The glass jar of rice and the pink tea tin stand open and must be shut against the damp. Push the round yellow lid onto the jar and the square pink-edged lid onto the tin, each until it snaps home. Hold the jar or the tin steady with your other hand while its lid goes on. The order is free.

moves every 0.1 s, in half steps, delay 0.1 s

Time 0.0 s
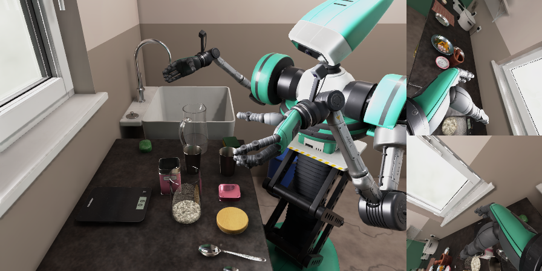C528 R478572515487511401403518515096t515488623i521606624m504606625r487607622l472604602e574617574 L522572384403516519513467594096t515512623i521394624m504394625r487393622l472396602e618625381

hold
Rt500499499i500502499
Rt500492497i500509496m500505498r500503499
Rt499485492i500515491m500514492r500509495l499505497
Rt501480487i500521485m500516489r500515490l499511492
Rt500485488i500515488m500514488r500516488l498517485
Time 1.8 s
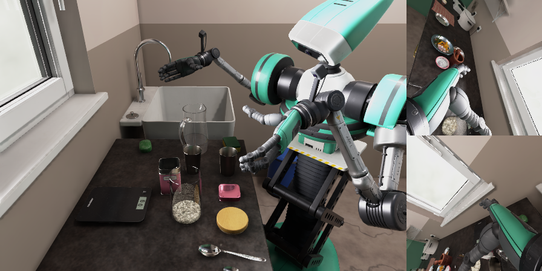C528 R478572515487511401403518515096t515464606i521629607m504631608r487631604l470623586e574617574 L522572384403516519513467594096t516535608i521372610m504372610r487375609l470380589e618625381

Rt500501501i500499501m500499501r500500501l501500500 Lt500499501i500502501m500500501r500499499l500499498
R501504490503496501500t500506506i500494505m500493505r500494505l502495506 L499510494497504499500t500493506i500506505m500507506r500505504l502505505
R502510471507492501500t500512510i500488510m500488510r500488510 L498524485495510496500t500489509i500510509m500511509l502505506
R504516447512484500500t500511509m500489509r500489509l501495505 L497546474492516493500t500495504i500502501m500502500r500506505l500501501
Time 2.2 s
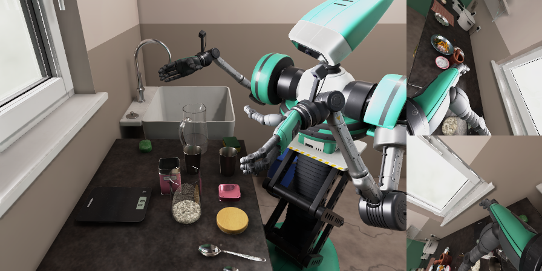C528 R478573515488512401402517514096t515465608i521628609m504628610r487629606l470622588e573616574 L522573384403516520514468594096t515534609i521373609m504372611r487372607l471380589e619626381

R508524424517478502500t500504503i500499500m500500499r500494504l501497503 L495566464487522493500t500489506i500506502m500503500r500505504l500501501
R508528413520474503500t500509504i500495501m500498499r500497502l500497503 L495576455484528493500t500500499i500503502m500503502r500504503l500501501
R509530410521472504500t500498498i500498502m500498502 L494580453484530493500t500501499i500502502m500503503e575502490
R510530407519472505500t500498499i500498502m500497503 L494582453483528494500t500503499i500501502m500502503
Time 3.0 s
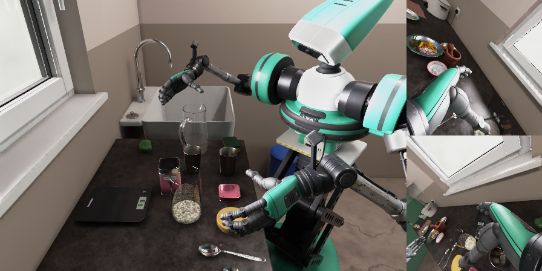C528 R482586479523538410403513481096t515478617i521616617m504618618r487618615l472615594e551605578 L520605368420534550548485587096t515526615i521381616m504380617r487380613l472384593e643627378

R519532407518472511500i500502499m500501500e417448483 L487584464480530497500t500499500i500499499m500500499
R525532410518472511500e419458475 L480578477483526498500t500502499i500497498m500498499
R530532412516474512500e420464465 L474566494486522499500
R537532415517474513500 L473548509488516500500
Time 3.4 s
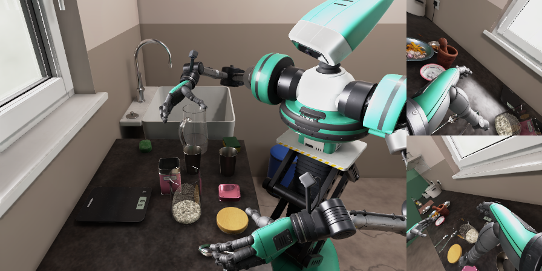C528 R487594459538553424408510461096t515477617i521617618m504617619r487618615l472615594e533595575 L517623360433543561566495575096t515523616i521383617m504382617r487380613l472384593e643625376

R545532417515472514500 L477528516491510500500
R551530420513472515500 L485510513496506500500
R558530424513472515500
R562530426514472517500
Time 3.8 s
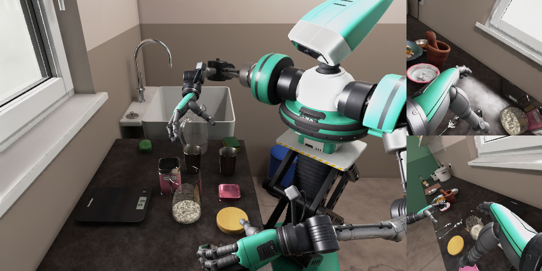C528 R496601442547565440418506443096t515477617i521617617m504618619r487618615l472615594e516584566 L512631363439546564572500569096t515525616i521382616m504381617r487380613l472384593e637627377

R562530426513474518500
R562532426510474517500
R562534426510472517500
R559540430510472517500
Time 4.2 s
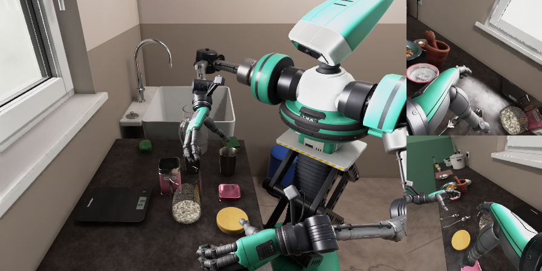C528 R509609426548577458431503428096t515477617i521617617m504618619r487618615l472615594e504569549 L512631363439547564572500569096t515525616i521382616m504381617r487380613l472384593e637627377

R556548436508472518500
R551560444506472519500e482462395
R541572451505472520500e490468400
R529584465503472521500
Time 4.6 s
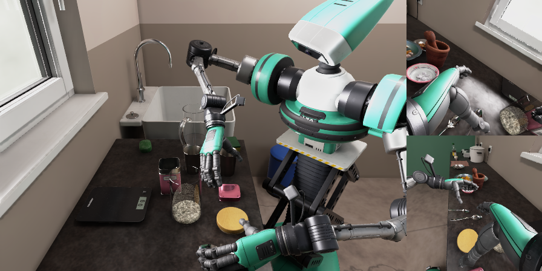C528 R521621412544586475449501414096t515477617i521617617m504618619r487618615l472615594e497558527 L512631363439547564572500569096t515525616i521382616m504381617r487380613l472384593e637627377

R518592478503472521500
R509584488501476518500
R506574494500478516500
R502560499501484513500
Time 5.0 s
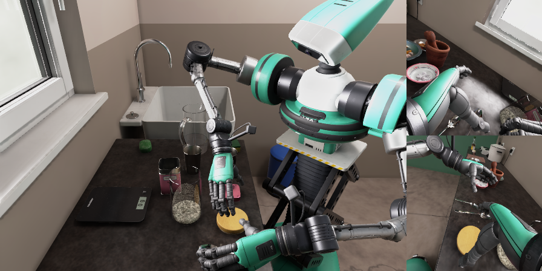C528 R525640407535593486468498405096t515476617i521617617m504618619r487618615l472615594e495558510 L512631363439547564572500569096t515525616i521382616m504381617r487380613l472384593e637627377

R500542500500490509500
R500522500
R500508500
hold
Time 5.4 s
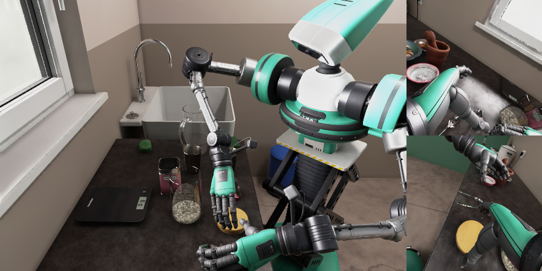C528 R525650407529595490477497403096t515476617i521617617m504618619r487618615l472615594e494562505 L512631363439547564572500569096t515525616i521382616m504381617r487380613l472384593e637627377

hold
R500500500
R497510502
R490522503
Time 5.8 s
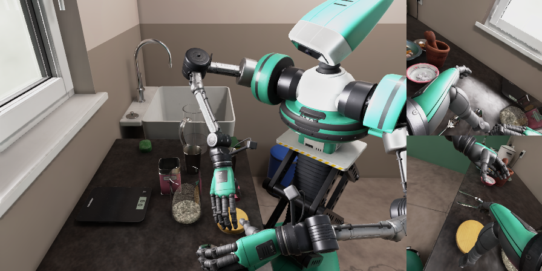C528 R525651407529595490477496403096t515476617i521617617m504618619r487618615l472615594e494563506 L512631363439547564572500569096t515525616i521382616m504381617r487380613l472384593e637627377

R491534505
R497538502e497524495
R498530501e500512488
R501520502e502502487
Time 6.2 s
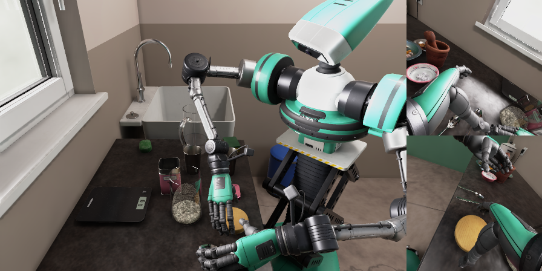C528 R523658407529595490477497403096t515476617i521617617m504618619r487618615l472615594e494567505 L512631363439547564572500569096t515525616i521382616m504381617r487380613l472384593e637626377

R501512502e501500490
R500504500
hold
hold
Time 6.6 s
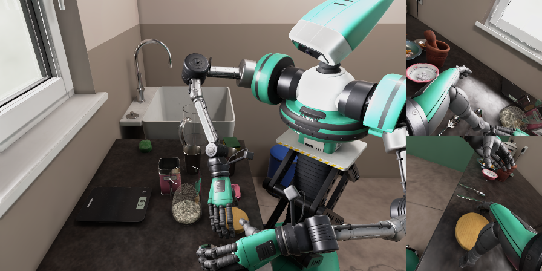C528 R523660408529595490477497403096t515476617i521617617m504618619r487618615l472615594e494567503 L512631363439547564572500569096t515525616i521382616m504381617r487380613l472384593e637627377

hold
hold
Rt500506503i500494504m500494504r500494504l500495504
Rt500512506i500489507m500488507r500488506l500490508
Ri500487507m500487506r500487505l500489508
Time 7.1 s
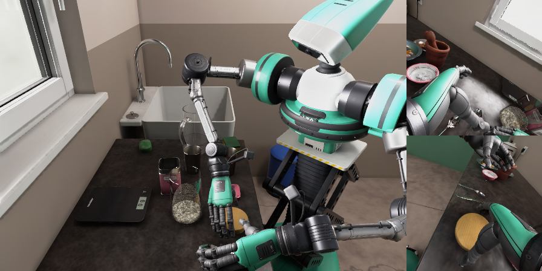C528 R523660408529595489477496403096t515479619i521614620m504614621r487614618l472612597e494567503 L512631363439547564572500569096t515525616i521382616m504381617r487380613l472384593e637626377

Rt500508503i500486504m500487502r500488503l501491506
Rt500509502i500490502m500495500l501493504
Rt500503501i500499501m500495500r500495500l500498501
Rt500504501i500497501m500498500r500495500l500496502
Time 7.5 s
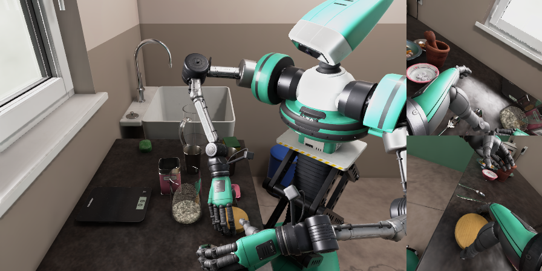C528 R523660408529595489477496403096t515489623i521601625m504601625r487600622l472600605e494567503 L512631363439547564572500569096t515525616i521382616m504381617r487380613l472384593e637626377

Rt501516503i500488503m500494501
Rt501530504i499481503m500491501
Rt501532503i499481503m500491501
Rt501533504i499477501m500487500r500495501l500499501
Rl500496502
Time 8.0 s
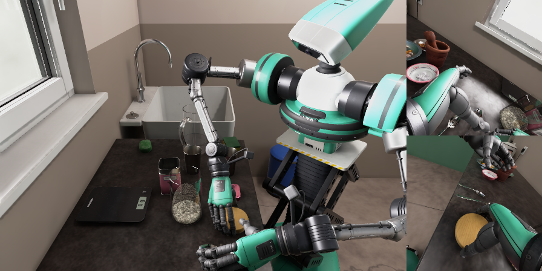C528 R523660408529595489477496403094t515492624i521601626m504600626r487597622l472596606e494567503 L512631363439547564572500569096t515525616i521382616m504381617r487380613l472384593e637626377

Rt500532504i500478501
Ri500481501r501497500
R501490502t500537504i499480502
R501470502
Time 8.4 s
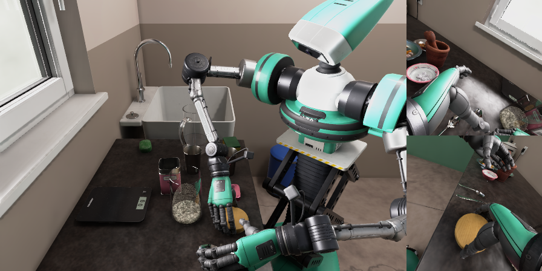C528 R523660408529595490477497403094t515489624i522598625m504599625r487596622l472592608e494567503 L512631363439547564572500569096t515525616i521382616m504381617r487380613l472384593e637626377

R500442500i499479502r500496500
R500416500500502500500t499535504
R500398500500506500500e523420521
R502392499500508500500e515450540
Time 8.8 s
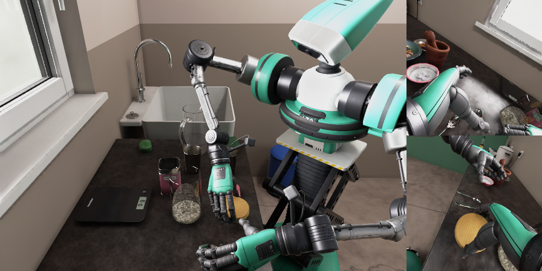C528 R523645408529595489475496403094t515490624i521599625m504600625r487596622l472592608e496556504 L512631363439546564572500569096t515525616i521382616m504381617r487380613l472384593e637626377

R501392502500508500500e508474551 L497500511
R499390503501508502500e509478548 L492502530
R492394502501508502500 L483508555
R478398501500508500500 L476512576
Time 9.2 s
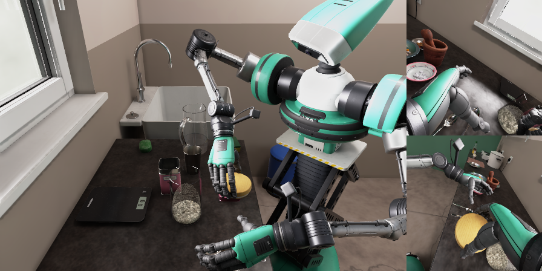C528 R523622408528595487469496405094t515490624i521599625m504600625r487596622l472592608e499547514 L511632367439547564572500569096t515525616i521382616m504381617r487380613l472384593e637627378

R450418501502508499500t499534504m501488500r501496500 L471512590
R419454502502508499500 L469512596
R402492505500508500500 L466516598
R397518505500510500500 L460520596
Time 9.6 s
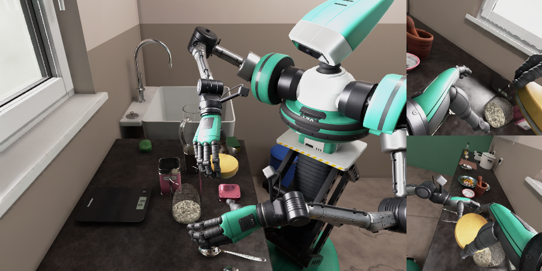C528 R510607408527595485463497407094t515490624i522599625m504600625r487596621l472592608e500546521 L505634387439547564572500569096t515525616i521382616m504381617r487380613l472384593e634632383

R403528504500510500500 L457524591
R416528502498508501500 L454528586
R432520502498506501500 L454532577
R454512503 L455532562e460504527
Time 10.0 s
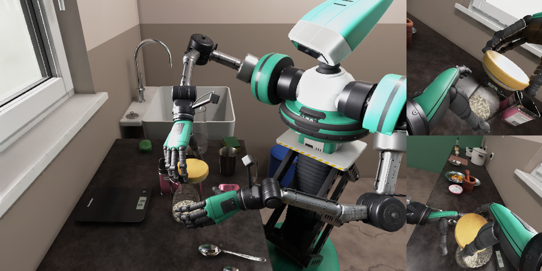C528 R490613410527595484457497410094t515490624i522599625m504600625r488596621l472592608e498552522 L495640407439546564573500569096t515525616i521382616m504381617r487380613l472384593e626638393

R473506501500502500500 L462526547e466496510
R488502500501502502500 L473518529e476498511
L484512516e485500511
hold
